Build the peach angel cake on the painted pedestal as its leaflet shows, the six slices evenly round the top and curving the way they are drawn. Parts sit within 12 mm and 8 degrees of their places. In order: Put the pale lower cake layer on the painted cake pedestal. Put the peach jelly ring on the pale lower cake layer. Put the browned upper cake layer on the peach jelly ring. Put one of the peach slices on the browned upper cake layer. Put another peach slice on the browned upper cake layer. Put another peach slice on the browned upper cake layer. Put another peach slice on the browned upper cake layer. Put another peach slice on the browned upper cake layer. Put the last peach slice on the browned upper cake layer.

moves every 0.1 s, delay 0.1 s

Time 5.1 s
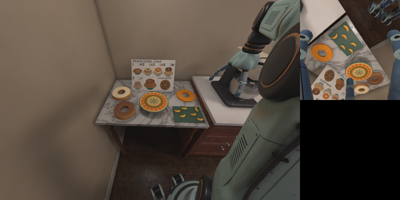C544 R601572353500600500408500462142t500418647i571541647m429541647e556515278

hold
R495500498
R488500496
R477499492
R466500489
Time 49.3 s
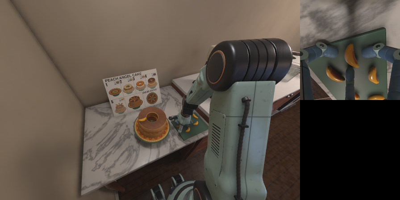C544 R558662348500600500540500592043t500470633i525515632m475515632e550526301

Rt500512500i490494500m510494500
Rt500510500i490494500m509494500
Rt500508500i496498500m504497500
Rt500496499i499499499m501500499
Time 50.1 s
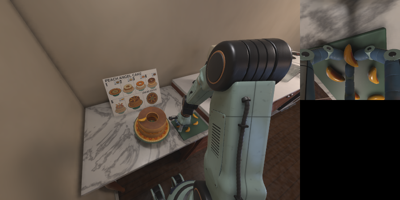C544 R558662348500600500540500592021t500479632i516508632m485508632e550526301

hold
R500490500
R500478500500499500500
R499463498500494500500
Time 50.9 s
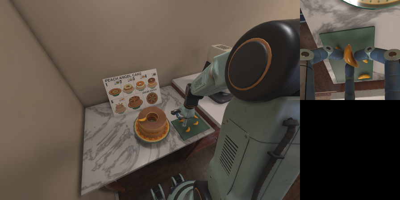C544 R557638345500600501522499598021t500479632i516508632m485508632e548517284

R484444478499481500500
R475451473499481500500
R466458469499481500500
R456473469499481500500
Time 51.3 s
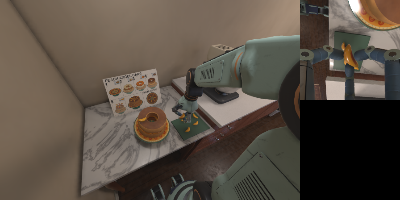C544 R548615335500600501493499600021t500479632i516508632m485508632e546511260

R448487473499480500500
R442502482499480501500
R440514491499481501500
R444522500499482501500
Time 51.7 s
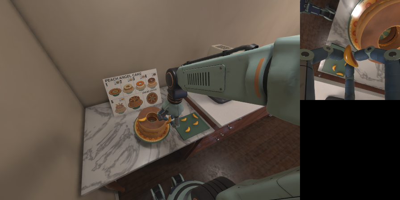C544 R525611325501600501465499594021t500479632i516508632m485508632e550510250

R451525506499483501500
R464524507499488502500
R478521506499494502500
R490517504
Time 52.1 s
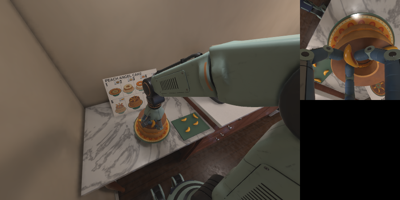C544 R508621327501600500446501584021t500479632i516508632m485508632e546511263

R496512502
R499506500
hold
hold
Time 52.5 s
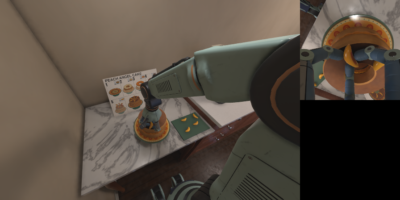C544 R506625328500600500446500584021t500479632i516508632m485508632e543513268

hold
R500501500i499500500m500501500
R500502500t500498500i502502500m497502500
Rt500496501i506504501m494504501
Rt500495501i506505501m493505501
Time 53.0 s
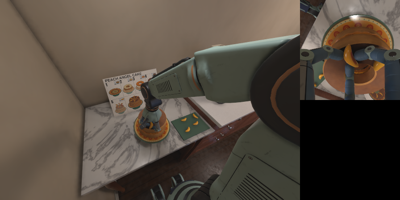C544 R506625328500600500446500584022t500479632i516508632m485508632e543513268

hold
Ri503502500
R500498500t500496500i504502500m495503500
R501490500t500494500i506503500m492504500
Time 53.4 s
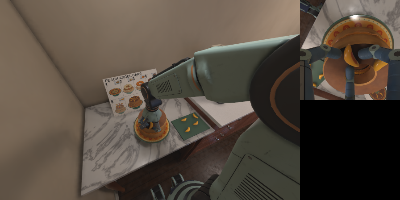C544 R506625328500600500446500584035t500474633i522513633m478513633e543513268

R504481499m494503500
R516477497500505500500m497501500
R531478495500510500500
R547489495500515499500
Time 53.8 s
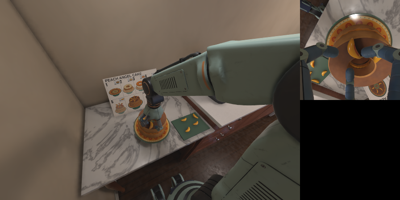C544 R509618327499600500448500585047t500469633i527516633m472516633e547511262

R557503497500518499500m501500500
R560516502500519499500
R559525505500519499500
R554533508500518499500
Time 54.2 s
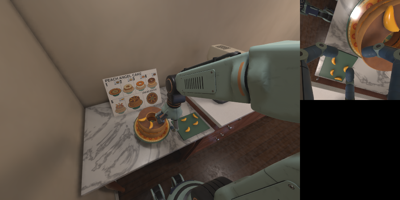C544 R532618326499600500471500596047t500468633i527516633m472516633e549510254

R551538511500518499500
R548543513500519498500
R544545514500519498500
R538545515500518499500
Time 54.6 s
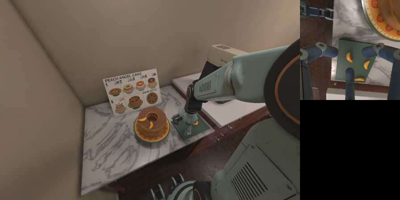C544 R554634331499600500498500600047t500468633i527516633m473516633e547512267

R532542515501517499500
R524534512501512499500
R515523508501506499500
R507513504501503499500
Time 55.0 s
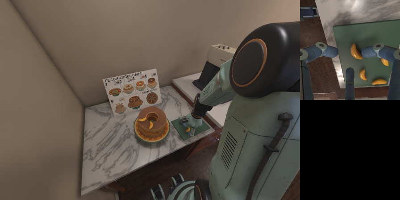C544 R568651336499600499522501598047t500468633i527516633m473516633e552519287

hold
hold
R500500500
R501501501
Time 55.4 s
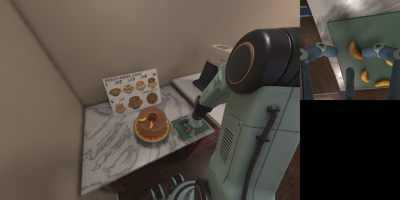C544 R570654337500600500525500597047t500468633i527516633m473516633e553520291

R501508503500499500500
R501514505
R501516506500499500500
R501514505500499500500
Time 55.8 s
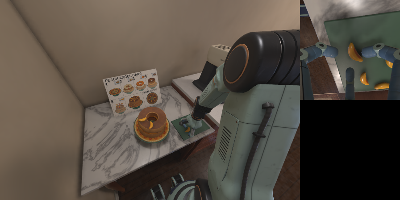C544 R570658339500600500524500597047t500468633i527516633m473516633e554522294

R500509502500499500500
R500505500
hold
R500501500
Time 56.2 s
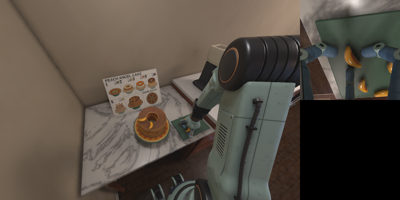C544 R570662340500600500522500597047t500468633i527516633m473516633e555524298

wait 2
Rt500511500i490494500m510494500
hold
Ri490494500m510494500
Rt500511500i490494500m510494500
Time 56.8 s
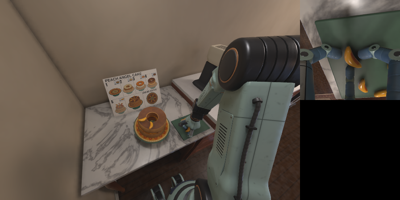C544 R570662340500600500522500597029t500478633i520511633m481511632e555524299

Rt500509500i496498500m504498500
Rt500503500i499500500m501500500
Rt500496498i497499497m502499497
Ri497498497m503498497
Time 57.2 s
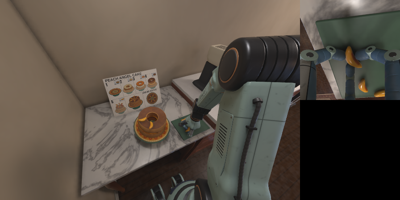C544 R570662340500600500522500597020t500483633i516510633m484510633e555524299

hold
Ri498499499m502499499
hold
hold
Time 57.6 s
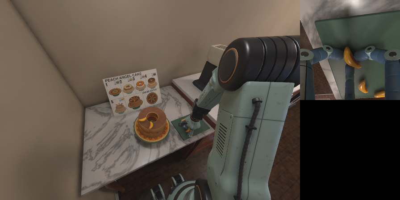C544 R570662340500600500522500597022t500479632i516508632m485508632e555525299

R499490500500499500500
R497478500500496500500
R492468499500485500500
R485461498500474500500
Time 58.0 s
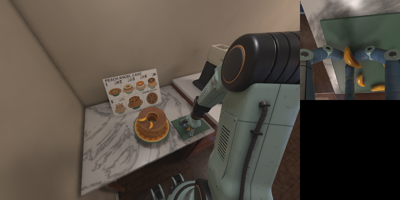C544 R569656340500600500517500599022t500479632i516508632m485508632e554522295

R478458497500468500500
R473459496500466500500
R469460496500465500500
R466462496499465500500
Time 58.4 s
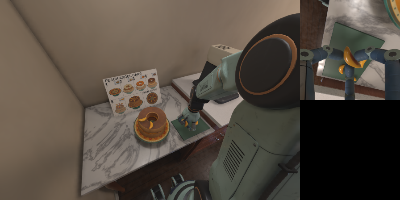C544 R559638338500600501469499595022t500479632i516508632m485508632e549515279

R462466496499465500500
R459470496499465501500
R456474496499465501500
R454480495500465501500
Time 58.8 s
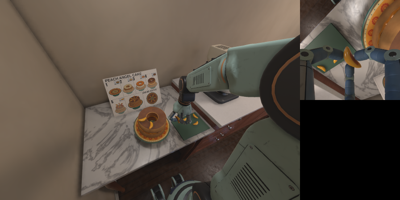C544 R542623337501600500425500566022t500479632i516508632m485508632e546512266

R454489495500466501500
R457497496499467501500
R467507496499475501500
R477513498500485501500
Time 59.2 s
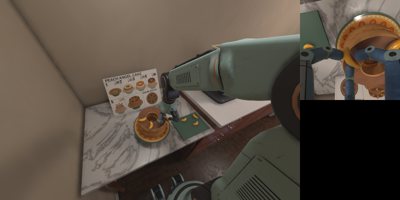C544 R524619335501600500403501522022t500479632i516508632m485508632e546512263

R488514499500493501500
R496511500
R499506500
hold
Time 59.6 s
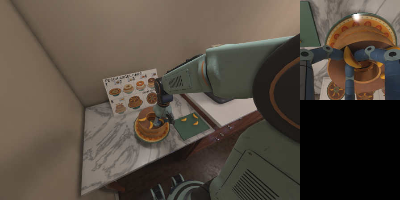C544 R519625334500600500401500513022t500479632i516508632m485508632e545512267

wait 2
R500501500i499500499m501500499
Rt500498500i502502500m498502500
Rt500496501i506504501m494504501
Rt500496501i506504501m493505501
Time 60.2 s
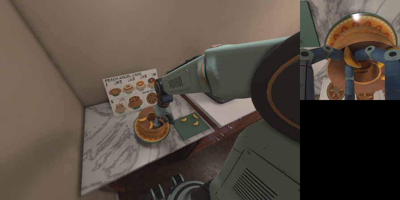C544 R519625334500600500401500513022t500478632i516509632m484508631e544512267

Rt500497501i505503501
hold
hold
hold
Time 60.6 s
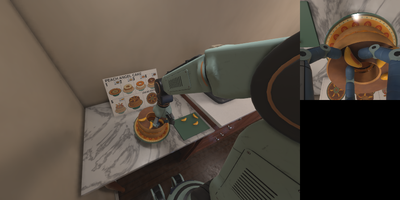C544 R519625334500600500401500513035t500474633i522513633m478513632e544512267

R501490500t500495500i505503500m496502500
R504481499500502500500m495502500
R516482498500511500500t500495500m496502500
R529488497500521500500
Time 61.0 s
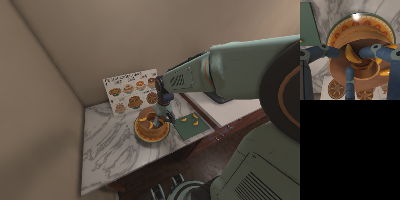C544 R520621334500600500401500514042t500471633i525514633m475514633e546512265

R540498498499529500500
R547508500499534500500
R550516503500536499500
R550521505500536499500
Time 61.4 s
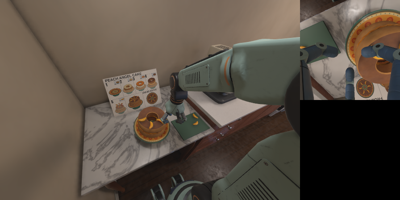C544 R536620333499600500415499552047t500468633i527516633m473515633e547511260

R548523508500536499500
R547526510500536499500
R545529512500536498500
R544531514500536498500
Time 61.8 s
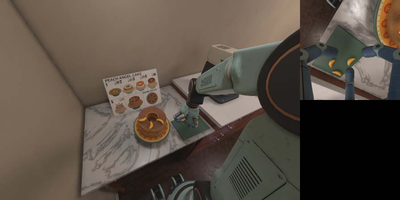C544 R557629336499600500454499589047t500468633i527516633m473515633e547513269

R542531516500536499500
R540532518500536499500
R537532519500536499500
R532530518500533499500
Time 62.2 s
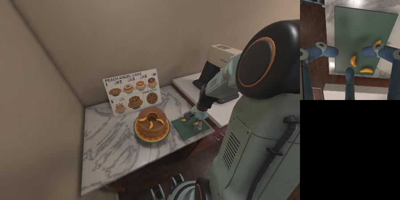C544 R576643343499600499507501600047t500468633i527516633m473515633e554518286

R525526515501525499500
R518519512501515499500
R509510507501507499500
R503504503
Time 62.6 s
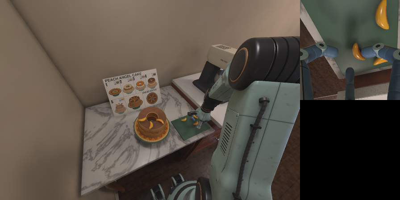C544 R587654349499600500544501590047t500468633i527516633m473515633e561525299

hold
hold
R501507503500499500500
R502515506500498500500
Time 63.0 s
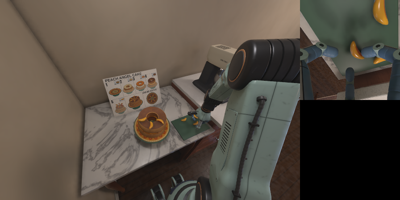C544 R588654350500600500545500589047t500468633i527516633m473515633e561526300

R501517507
R501514505500499500500
R501509502
R500505500
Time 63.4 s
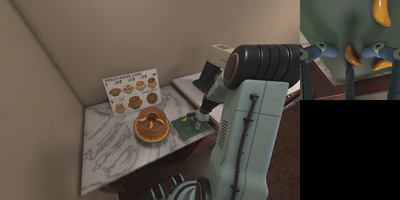C544 R588661352500600500544500590047t500468633i527516633m473515633e563530305

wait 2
R500501500
Ri501500500
Rt500505500i495497500m505497500
Rt500511500i490494500m510494500
